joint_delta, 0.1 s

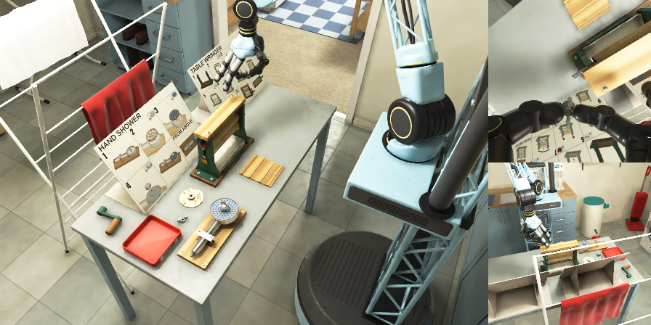R joints 40 31 41 107 -26 52 -40, 674 -93 302, 0 -1 -100, 59 80 -1, 10, tips 0 -19 157, 30 99 174, 0 15 159, -30 111 168. Torso joints 583. Camera 64 1009 1160, 34 -60 -73, -87 -49 0

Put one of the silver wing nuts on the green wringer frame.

R458509501460505527542490t500503500i500500500m500495498r500500500
